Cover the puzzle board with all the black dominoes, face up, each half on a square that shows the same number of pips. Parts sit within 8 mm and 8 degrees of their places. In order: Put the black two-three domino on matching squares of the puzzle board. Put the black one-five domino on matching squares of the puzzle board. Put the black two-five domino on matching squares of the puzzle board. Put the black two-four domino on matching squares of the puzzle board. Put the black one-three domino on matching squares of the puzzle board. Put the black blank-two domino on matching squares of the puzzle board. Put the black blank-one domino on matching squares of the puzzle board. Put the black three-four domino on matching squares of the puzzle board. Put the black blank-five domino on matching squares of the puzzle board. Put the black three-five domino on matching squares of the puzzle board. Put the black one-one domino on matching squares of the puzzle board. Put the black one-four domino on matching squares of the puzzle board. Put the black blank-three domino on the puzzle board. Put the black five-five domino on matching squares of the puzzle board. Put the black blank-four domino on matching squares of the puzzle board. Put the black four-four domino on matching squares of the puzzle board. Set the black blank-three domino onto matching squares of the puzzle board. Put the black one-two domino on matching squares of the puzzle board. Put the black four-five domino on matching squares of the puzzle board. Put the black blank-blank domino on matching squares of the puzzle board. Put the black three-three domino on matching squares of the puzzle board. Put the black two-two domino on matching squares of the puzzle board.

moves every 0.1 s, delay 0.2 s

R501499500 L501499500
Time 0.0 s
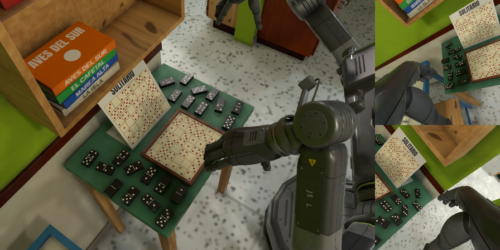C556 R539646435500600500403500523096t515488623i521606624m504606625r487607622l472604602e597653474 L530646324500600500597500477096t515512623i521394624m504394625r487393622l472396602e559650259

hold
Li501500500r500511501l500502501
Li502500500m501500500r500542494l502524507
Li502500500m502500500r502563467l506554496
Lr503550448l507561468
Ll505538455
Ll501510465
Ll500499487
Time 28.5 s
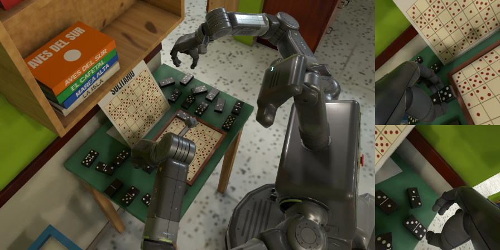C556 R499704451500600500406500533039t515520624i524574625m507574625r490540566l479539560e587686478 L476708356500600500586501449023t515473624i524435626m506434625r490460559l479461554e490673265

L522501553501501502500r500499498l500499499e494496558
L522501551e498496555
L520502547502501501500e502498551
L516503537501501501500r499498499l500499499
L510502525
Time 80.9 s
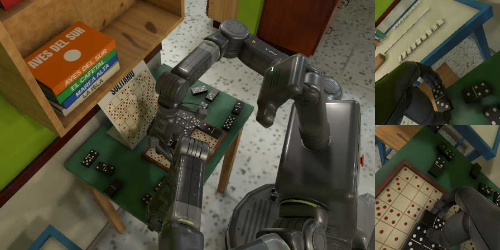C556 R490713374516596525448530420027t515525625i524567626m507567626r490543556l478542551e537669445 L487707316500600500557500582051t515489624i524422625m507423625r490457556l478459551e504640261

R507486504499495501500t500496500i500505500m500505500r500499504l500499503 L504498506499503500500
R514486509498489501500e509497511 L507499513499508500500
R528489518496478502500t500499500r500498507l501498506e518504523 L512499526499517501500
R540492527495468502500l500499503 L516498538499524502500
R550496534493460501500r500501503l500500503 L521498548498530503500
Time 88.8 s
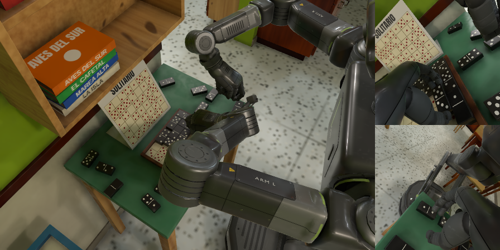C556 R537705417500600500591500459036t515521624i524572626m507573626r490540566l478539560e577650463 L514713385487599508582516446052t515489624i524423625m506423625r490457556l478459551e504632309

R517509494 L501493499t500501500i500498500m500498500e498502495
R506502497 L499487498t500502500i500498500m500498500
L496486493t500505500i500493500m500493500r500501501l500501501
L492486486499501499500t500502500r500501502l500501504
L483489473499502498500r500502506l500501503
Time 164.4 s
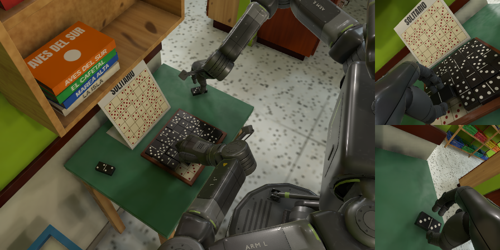C556 R512714434500600500467500594037t515521624i523572626m506572625r490540566l479539559e573632460 L505710361478597514581526447023t515474624i524435625m506435625r490456556l478458550e502652271

R501504499 L501504502
L499502502
L497502503
L498501502
hold
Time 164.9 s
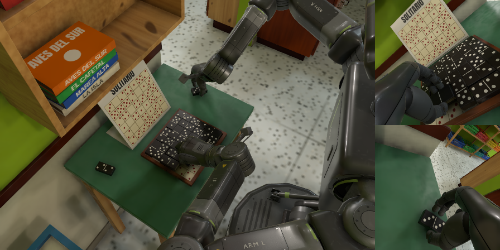C556 R512717434500600500467500594037t515521624i523572626m506572625r490540566l479539559e572634459 L504713362478597514581526448023t515474624i524435625m506435625r490456556l478458550e502655272

hold
Rt500505500i500495500m500496500 L500500500t500493499i500504499m500504499
Lt500501500i500501500m500501500
Ri500494500m500496500 L500499500i500499500m500499500
Rt500504500i500494500m500496500 L500498500t500501500i500498500m500498500
Rt500504500i500494500m500496500 L499493500t500501500i500497500m500497500e500493500
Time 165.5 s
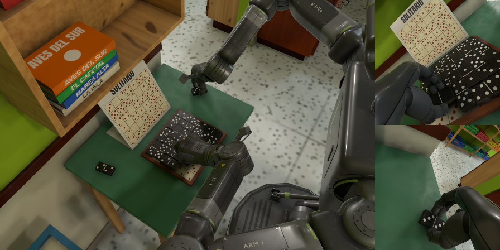C556 R512717434500600500467500594029t515525624i523568626m506569625r490540566l479539559e572634459 L504713362478597514581526448026t515476624i524435625m506436625r490456556l478458550e502655272

Rt500499500i500500499m500496500 L499488500t500502500i500497500m500497500e499489499
Rt501503499i500497499m500499500 L494485499500500500500t500508500i500491500m500490500r500502504l500502503
Rt501510498i499495499m500498499r500500498l500500499 L486487498499499499500t500513500i500486500m500485500r500501503l500501503
Rt501516496i499492498m500496498r500500497l500500497 L471489496498497497500t500515500i500484500m500483500r500502506l501502506
R500498500t501516496i499492498m500495498l501500497 L458493495498496496500t500509500i500489500m500489500l501501503e501485488
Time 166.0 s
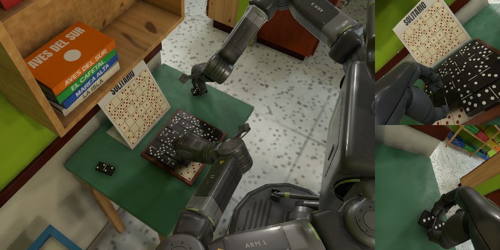C556 R512717434500600500467500594026t515525624i524565625m506565625r490540566l479539559e572634459 L502709362479597514581525447039t515481624i524428625m506427625r490458558l478459552e502651272

R500491500i499491498m500494498r500500497 L446496493497495495500r500500504
R501482498r500500497l501501498 L440497492497494494500r500500502l500500502
R501477493501498501500l500500498 L438497492497494494500r500500502l500500503e501490498
R500479485501496501500t502515496r500500497l500500498 L438499492497494494500r500500502l500500502e499491505
R499484470502493501500l500500498 L438500492497494494500r500500502l500500502e497493512
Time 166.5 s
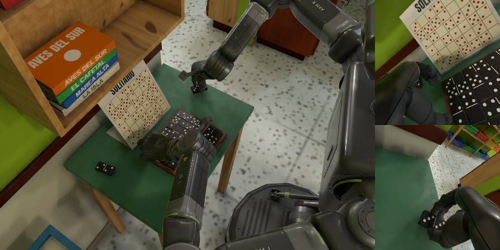C556 R512712434500600500467500594023t514527624i524564626m507566625r490540561l479540555e572632460 L478707359487599507587515453064t515493624i524414626m506414625r490459563l478460557e503645267

R499490457503490500500r500501497l500501498 L439504492497494494500r500501501e496499517
R498495446503487501500 L443505493497494495500r500501501e496502521
R498497441503485502500 L450506494498495495500l501500500e496505523
R500499438503484502500t503515496r499501498l500501499 L464506495499496497500e497506519
R499499438503484502500 L478504497499498499500
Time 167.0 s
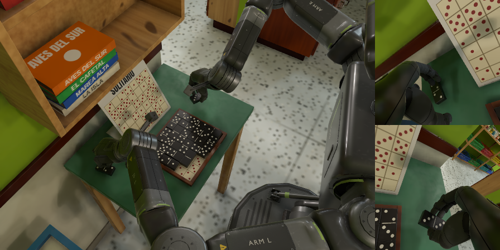C556 R511707415498600504452495587023t514527624i524564626m507566625r491541558l479540553e565628453 L447709355498600501593503462064t515493624i524414626m506414625r490460566l478461559e501642272

R499499439503485502500e468503459 L491502499499499500500
R499500438502485502500e470502456
R499499439502485502500r500502499l500501499e474502456
R499500440502485503500e477504455 L502499500
R499499444502486503500e481504457
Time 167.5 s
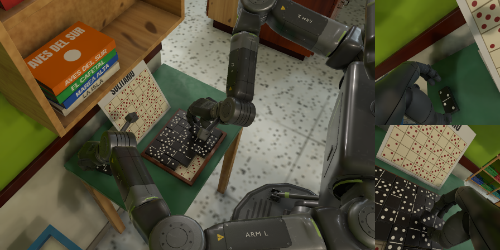C556 R511707383492599508430489571023t515527624i524565626m507566625r490542556l478541551e549629434 L438711354500600500594500465064t515493624i524414626m506414625r490460566l479461559e501644278

R500500451501487502500e486504462
R500499465501491502500e491504474
R501499479500494502500e495508487
R501499491500497501500e498509496
hold
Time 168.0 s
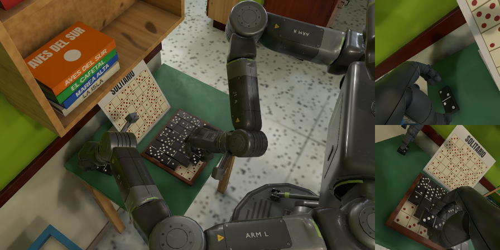C556 R510707359487599509417484554023t515527624i524565626m507565625r490543556l478542551e540631413 L439711354500600500594500465064t515493624i524414626m506414625r490460566l479461559e501644278

hold
hold
hold
R501505501499502500500 L502504500
R502510501499504500500e498517500 L503509500
R502511501e498521501 L503512500
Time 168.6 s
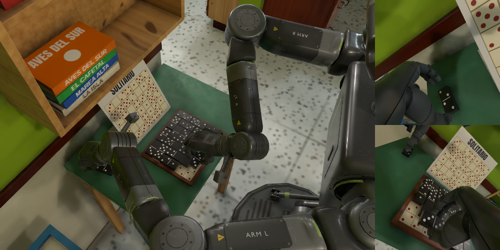C556 R510707358486599509417484553023t515527624i524565626m507565625r490543556l478542551e539633412 L439711354500600500594500465064t515493624i524414626m506414625r490460566l479461559e501644278

R502508501e500518503 L502511500
R501505502 L501507500
R502504502 L502503501
R501503502 L502502501500499500500
hold
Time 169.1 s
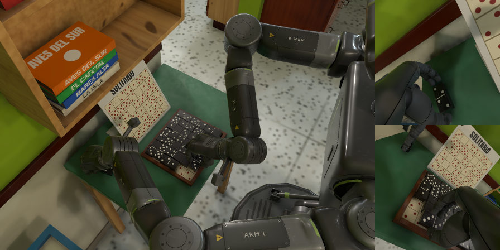C556 R510712358487599509418484556023t515527624i524565626m507565625r490543556l478542551e539640413 L439716354500600500594500465064t515493624i524414626m506414625r490460566l479461559e501647279

R501501501500501500500
R501500501
hold
hold
hold
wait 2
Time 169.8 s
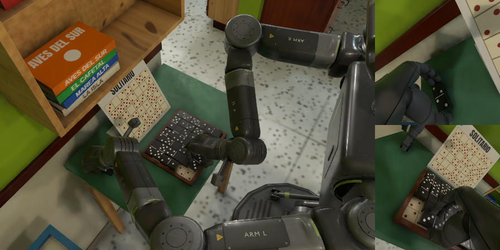C556 R510713358486599509419484556023t515527624i524564626m507565625r490543556l478542551e539641413 L439717354500600500594500466064t515493624i524414626m506414625r490460566l479461559e501647279

L501498501
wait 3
Rt501507499i499495499m500497499 Lt500495500i500504500m500505500
Rt499500500i500499500m500499500
R501499501t500499500i500501500m500501500 Li500505500m500505500
R501498501t500499500i500502500m500502500 Lt500496500i500505500m500505500
R501493501t501499500i500503500m500503500 Lt500496500i500505500m500505500
R502489501t500498500i500503500m500503500 Lt501500500i500501500m500501500
R503487506500499500500t500496500i500507500m500505500r500498504l500498503 Lt501494499i500502499m500502499r500500499
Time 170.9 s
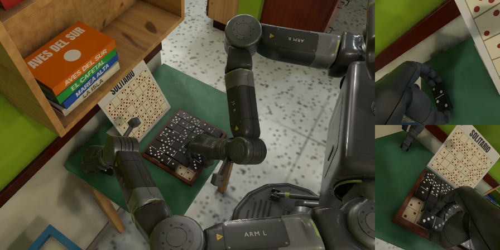C556 R510713359487599509419484556027t514524625i524566626m507567625r490543556l478542551e539641413 L439717354500600500594500466054t515488625i524419626m506419626r490460566l479461559e501647279

R505488514499498499500t500498500i500506499l500499503 L501497500t501488499i499504500m500504499r500500497l500500497
R510490528499497498500i500503499r500498507l501498506e512488533 L501490500t500484498i499506499m500506498
R514493541498496498500r500500504l501500504e519486544 L502482501t500486499r500500497
R518491551498495498500r500500504l500500503e529484557 L508478501500501500500t500485498i499509499m500509498r500500497l501499498
R519488557498494497500l500500502e539483561 L516479500500502500500l501499498
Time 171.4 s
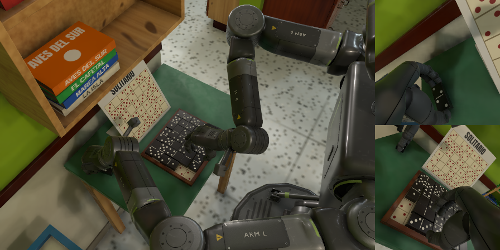C556 R512708364488599508417486554036t515521625i524573625m507572625r490541560l478540554e542637420 L439716354500600500594500466052t515487624i524420625m506420625r490460563l479460557e501647279

R520484559499494497500r500500502e549481562 L529483499501503501500m500508499r500500497l501499498
R520482558498494497500r500500502e560482561 L541489497501504502500l500500498
R521480559498494496500l501500501e571484558 L552494497501505503500t501485498r500499497l500500498
R520479559498494496500r500499501e579488551 L558497497501506502500
R520480559499494496500l500499501 L562500497501506502500r500499498l500499498
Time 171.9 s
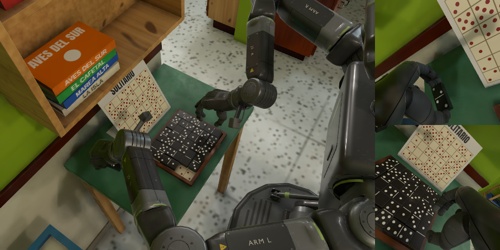C556 R521702392492600504412491546036t515522625i524572625m507572625r490541565l478540558e563628451 L450708354499600501593502462051t515487624i523421625m506421625r490460560l479459554e502642271

R519480558499494497500l500499501 L561499496501506502500
R518481554499495497500 L561500496501506502500e504502487
R516483547499495497500 L559500496501506502500i500507499r499499499e502501492
R512488534 L555500496501505501500e501503496
R507493522500498499500 L549500496501505501500e500505498
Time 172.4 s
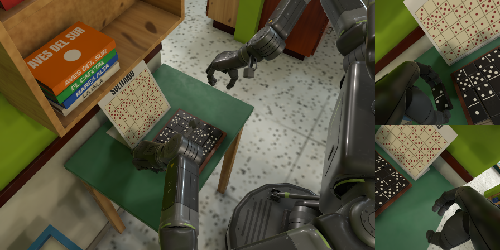C556 R530692421498600500407498537036t515522625i524572625m507572625r490540566l479539560e605627472 L479707352494600504588507453051t515487624i523421625m506421625r490459557l478459551e504642261

R503495509 L535499497501504501500
L523501498
L511500499
hold
hold
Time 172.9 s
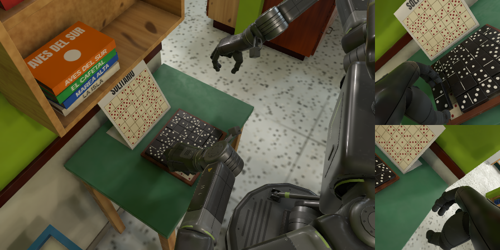C556 R534689432500600499406500533036t515522625i524572625m507572625r490540566l479539560e619630474 L501707351491599506584511447051t515487624i524421625m507421625r490458556l478458551e505644260

hold
hold
L500499499
L500499498
hold
L500500498
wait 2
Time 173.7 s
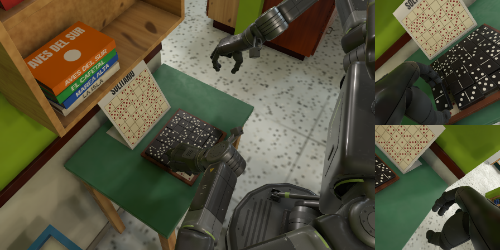C556 R534689432500600500406500533036t515522625i524572625m507572625r490540566l479539560e619630474 L501707351492599506584510447051t515487624i524421625m507421625r490458556l478458551e505644260

hold
L501504499
L501510498500500501500
L501512499
L500509500
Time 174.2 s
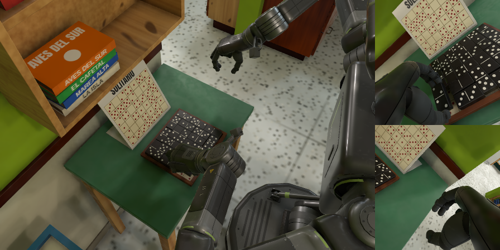C556 R534689432500600500406500533036t515522625i524572625m507572625r490540566l479539560e619630474 L501709351492599506584510447051t515487624i524421625m507421625r490458556l478458551e505645260

L500506500
R501499500 L501504500
L500502501
L499500502
L499500501
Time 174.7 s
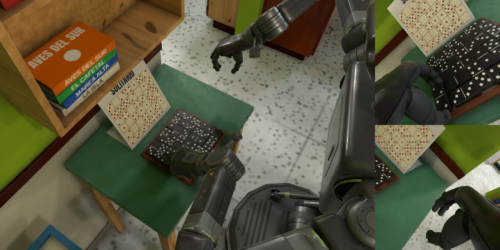C556 R534689432500600500406500533036t515522625i524572625m507572625r490540566l479539560e619630474 L501713351491599505584511447051t515487624i524421625m507421625r490458556l478458551e504648261

L500500500
L501500499
L502500499
hold
hold
hold
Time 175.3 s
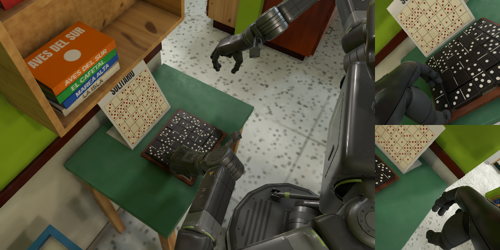C556 R534689432500600500406500533036t515522625i524572625m507572625r490540566l479539560e619630474 L501713352491599506584511447051t515487624i524421625m507421625r490458556l478458551e504648262

Lt501492500i500504500m500504500
L501499499t500501500i500501500m500501500
L501498499i500499500m500499500
L501497499t500501500i500498500m500498500
L501493499t500501500i500497500m500497500e500493500
L501489499t500502500i500497500m500497500e500490500
L503487500500498499500t500504500i500495500m500495500r500501504l500501502
